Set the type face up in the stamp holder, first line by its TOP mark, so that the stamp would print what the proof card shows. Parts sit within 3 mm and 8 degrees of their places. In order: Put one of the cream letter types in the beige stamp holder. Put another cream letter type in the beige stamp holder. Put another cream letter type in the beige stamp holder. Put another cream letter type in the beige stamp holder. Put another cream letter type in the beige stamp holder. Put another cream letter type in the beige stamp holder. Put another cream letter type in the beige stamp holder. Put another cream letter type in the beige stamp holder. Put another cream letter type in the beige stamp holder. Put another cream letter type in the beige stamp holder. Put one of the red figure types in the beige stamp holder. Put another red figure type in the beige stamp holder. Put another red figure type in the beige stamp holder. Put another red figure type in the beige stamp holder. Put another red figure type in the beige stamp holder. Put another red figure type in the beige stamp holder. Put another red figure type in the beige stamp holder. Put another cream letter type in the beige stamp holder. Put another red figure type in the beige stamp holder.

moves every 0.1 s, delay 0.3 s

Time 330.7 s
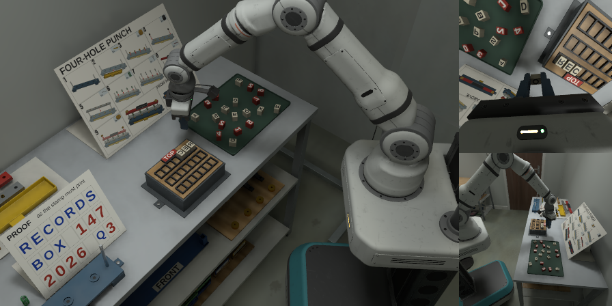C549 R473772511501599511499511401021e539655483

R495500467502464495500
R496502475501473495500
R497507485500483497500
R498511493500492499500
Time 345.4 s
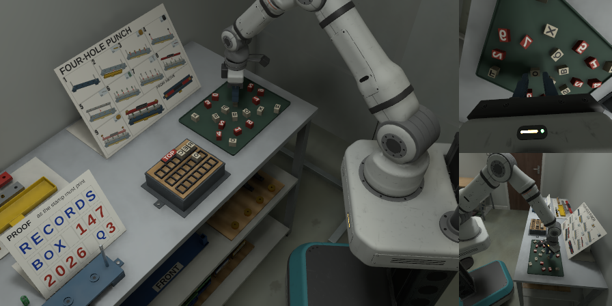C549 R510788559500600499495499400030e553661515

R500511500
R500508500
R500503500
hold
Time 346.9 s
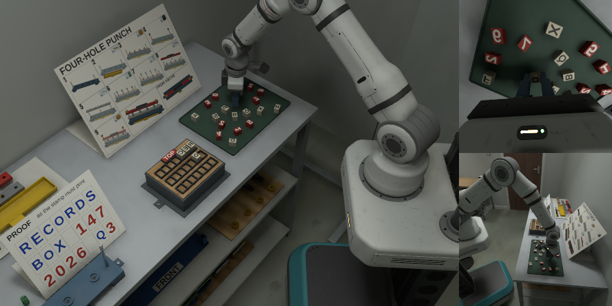C549 R510795560500600500494500400021e551665517

R498467496500499500500
R493461488500495499500
R486461478501491499500
R478470464502487499500
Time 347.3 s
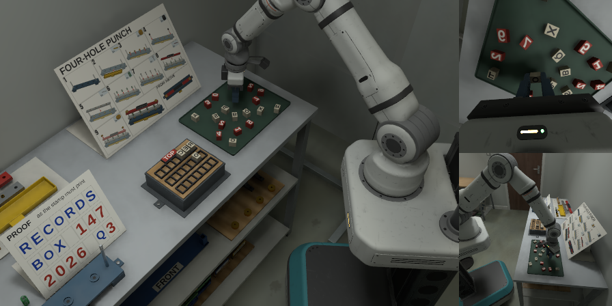C549 R510788559500600500494500400021e552662515

R472481452503483499500
R468491446503480499500
R466497444503479499500
R466500443503479499500
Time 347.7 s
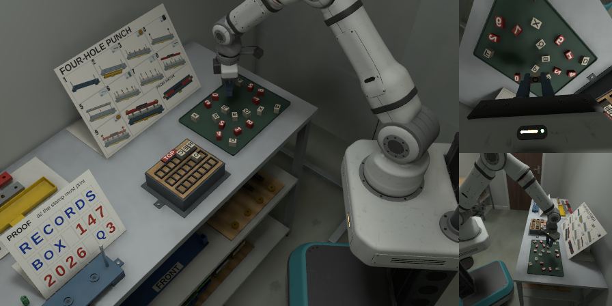C549 R503774547501600503510503401021e554652505

R466500442503480499500
R466500442503480498500
R467500443503479498500
R468500445503480498500
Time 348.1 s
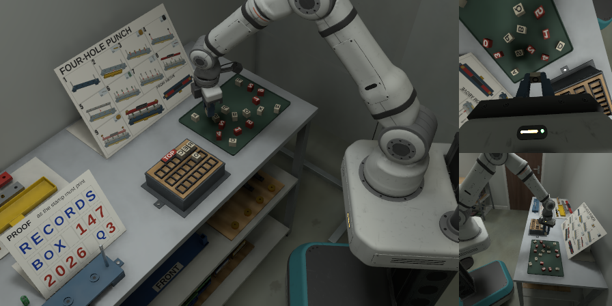C549 R488772523501600509541507409021e548650490

R470500449503482498500
R476500459502485498500
R484502471502490498500
R492507485501495499500
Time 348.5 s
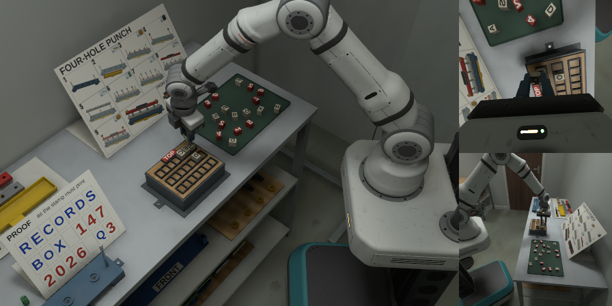C549 R474772498501599514566510426021e540652476

R496512494500498500500
R499511499
R500508500
hold
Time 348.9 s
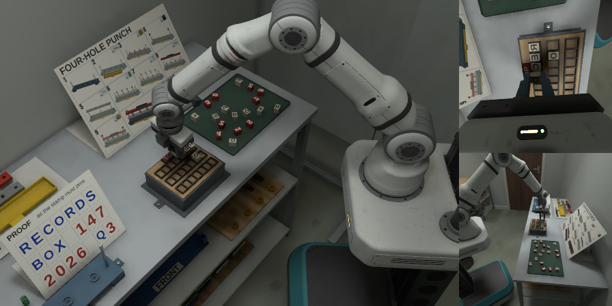C549 R467775488502599517576510435021e535655468

hold
hold
hold
hold
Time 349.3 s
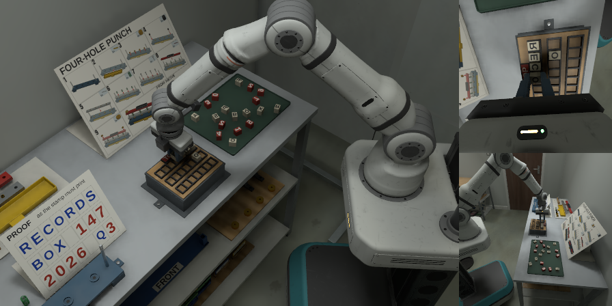C549 R467777487501599517576510436021e533657468

R501501500500499500500
R501503500
R501505500
R501504499
R501502497499499501500
R500502498495499501500
R500503500490500501500
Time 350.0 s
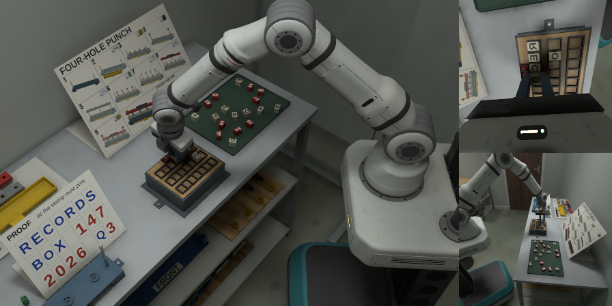C549 R467779488501599517576510436021e533657468

R500504501488501500500
R500504502490500500500
R500502502494500501500
hold
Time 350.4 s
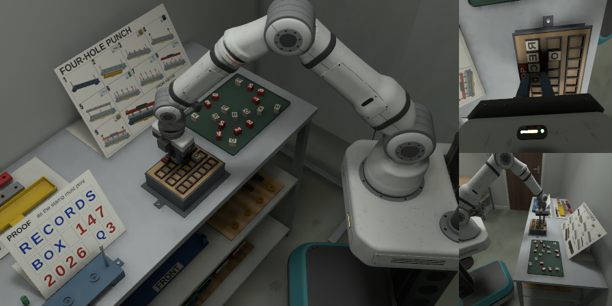C549 R468780487500600509577506436021e533658471

hold
R501500500500500499510
R501500500500500499509
R500500500500500500500
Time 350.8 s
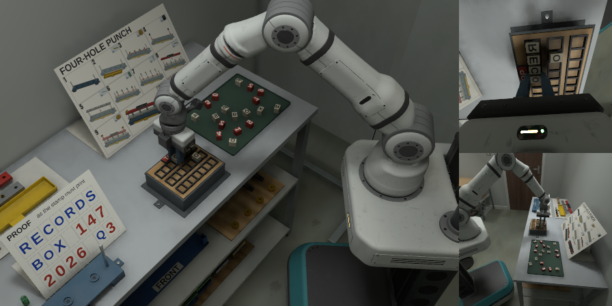C549 R467781487499600499576500436021e533658474

hold
R500498500
R500495500
R501490500
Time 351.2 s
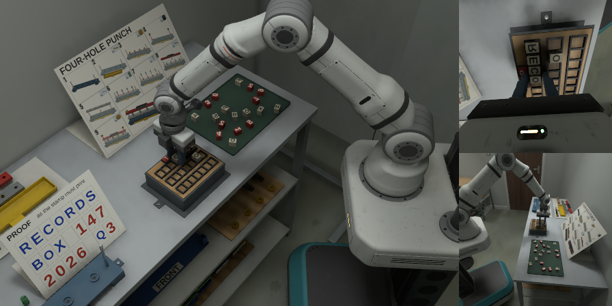C549 R468781487500600499576499436030e533659474

R502486501
R504484503500501500500
R510489509500505500500
R520496517500510500500
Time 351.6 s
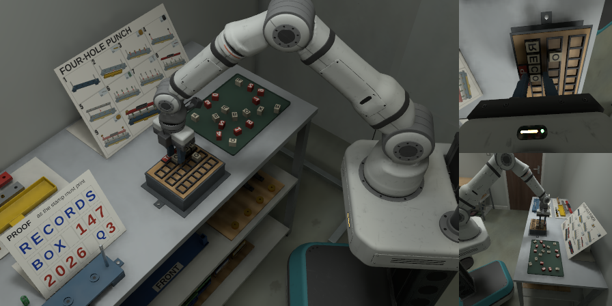C549 R468779487500600499576500436030e534657474

R532499528500515500500
R542499537500519500500
R548499542500522500500
R551500543500524499500
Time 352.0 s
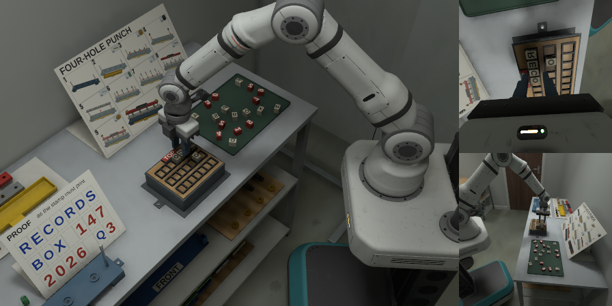C549 R472774491500600499571500430030e538653475

R551502544500524499500
R551504544501524499500
R551508544501524499500
R552512544500524500500
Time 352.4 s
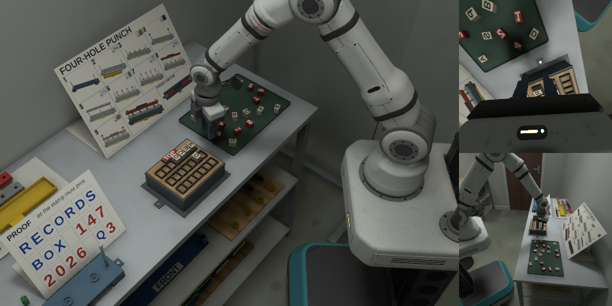C549 R492774509499600499545499411030e549647484

R552515545500524500500
R551516545501524499500
R549517542501523499500
R546517539500521499500
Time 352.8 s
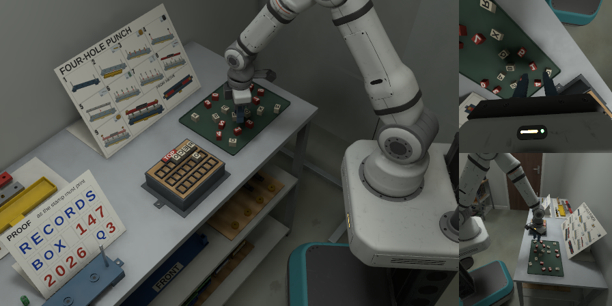C549 R515778528499600499510499401030e558644496

R536515531500517499500
R525512523501512500500
R513507512501506500500
R506503505
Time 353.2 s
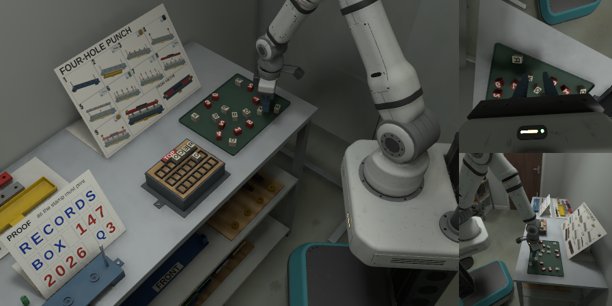C549 R536785546500600499476499403030e566647509

hold
hold
hold
R500504500500501500500
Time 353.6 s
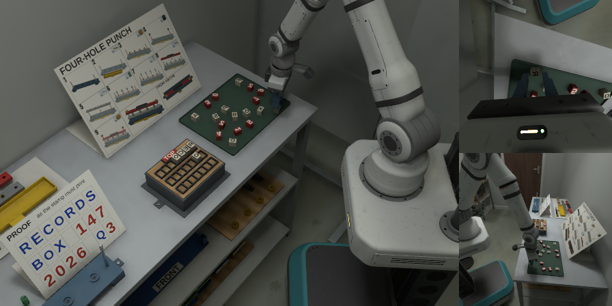C549 R543789552500600500465500406030e569650515

R501508500
R501511501500501500500
R501512500
R500510500
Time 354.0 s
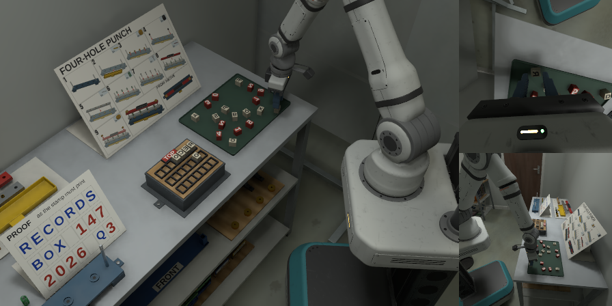C549 R543789552500600500464500407030e569650515

R500507500
hold
hold
R500500500500500500470
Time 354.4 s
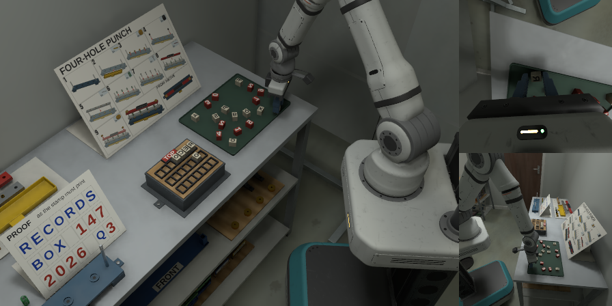C549 R544794552500600500463500407030e567653518

hold
hold
hold
hold
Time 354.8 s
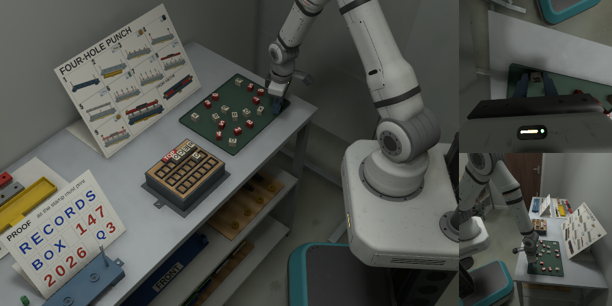C549 R544795552500600500464500407028e567654518

hold
R500496500
R500490500
R499479499500501500500
R496468497500502500500
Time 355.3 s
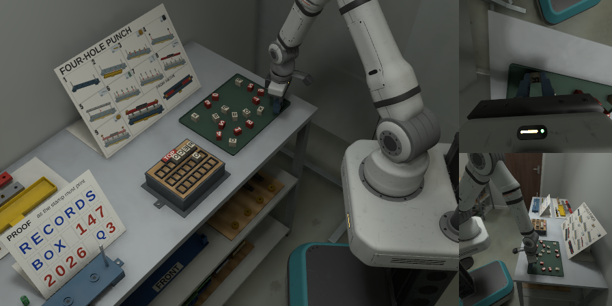C549 R544795552500600500464500407021e567654518

R489460490499507500500
R479459482498515499500
R466469471498523499500
R456481462497530500500
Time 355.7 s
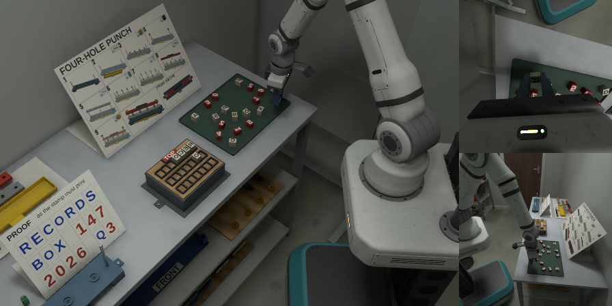C549 R542784551500600500461500408021e570648513

R449491456496534500500
R447497454496536499500
R446500452496537498500
R445501452496538498500
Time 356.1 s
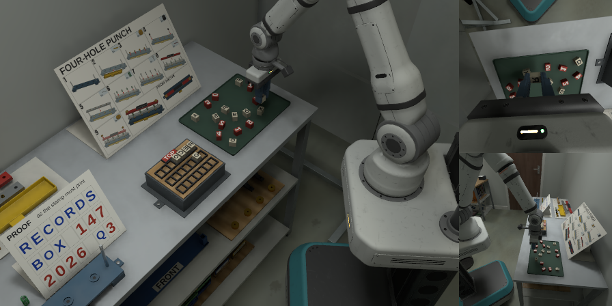C549 R527772538500600496430498429021e568641500

R445501453496538498500
R446501453496537498500
R446501453496537497500
R446501453496537496500
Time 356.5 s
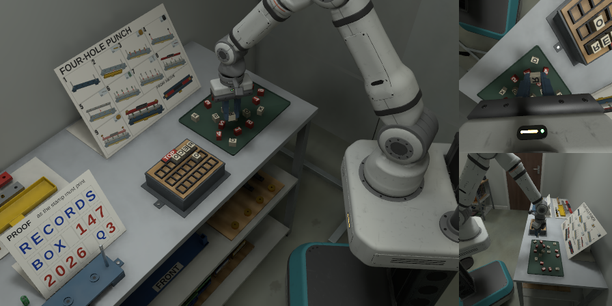C549 R503772517501600491403499477021e557644491

R448501455496536496500
R452501458497533496500
R461501467497526497500
R472503477498518498500
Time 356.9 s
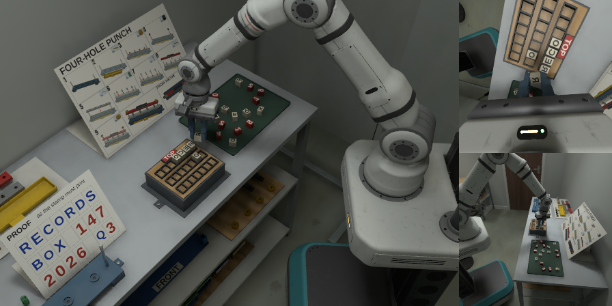C549 R480772497500599486405505532021e545650483

R485508488499511499500
R494512495499505500500
R498511499
R500508501
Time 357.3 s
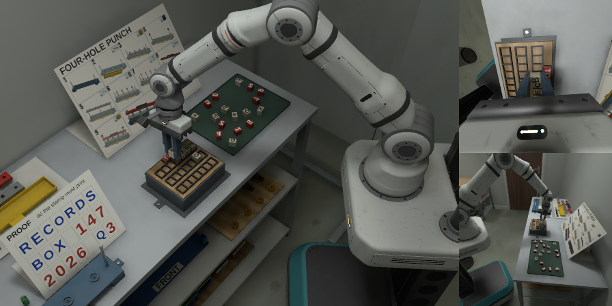C549 R465773484500598482422511562021e536656477

R501504500
R500501500
hold
hold
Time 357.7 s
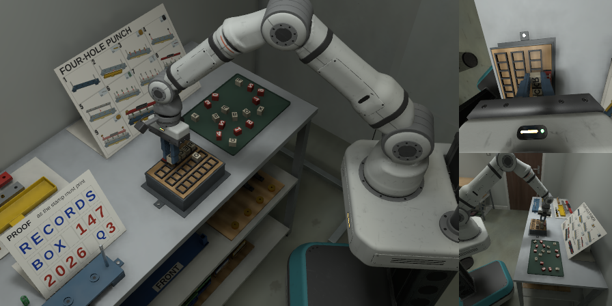C549 R464777483499598482424511564021e533659477

hold
R500501500
R500503499
R499505499
R499505500
R499503502
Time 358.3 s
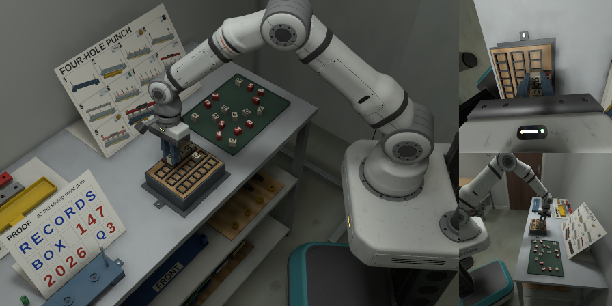C549 R464778483499598482424511564021e533660477

R500502502503500500500
R500502501508500500500
R500503499511500500500
R500504499510500500500
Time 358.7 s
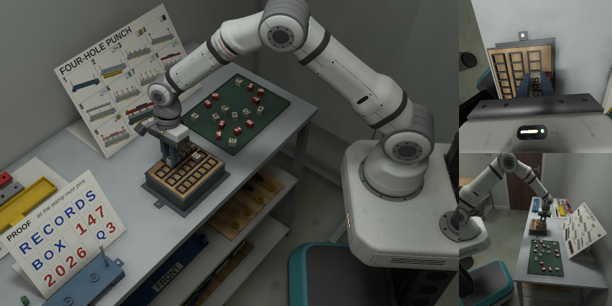C549 R464779484499598482424511564021e532661477

R500503499508500500500
hold
R500500499
R500500500500500500500
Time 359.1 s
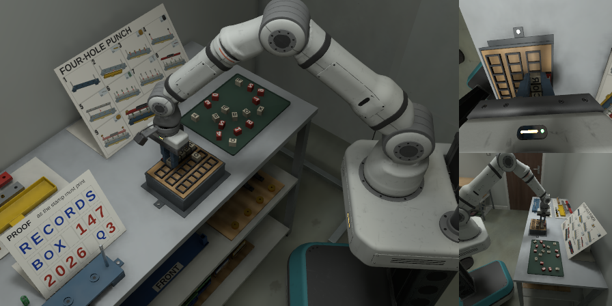C549 R464781483499600497424502565021e531660473

hold
hold
R500500500500500500510
R500500500500500500509
hold
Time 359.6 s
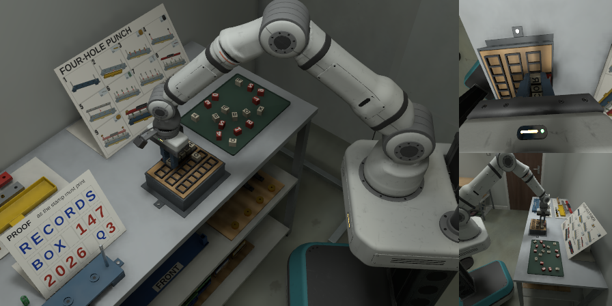C549 R464781483500600499424500564021e531660472

hold
R500498500
R500494500
R501488501
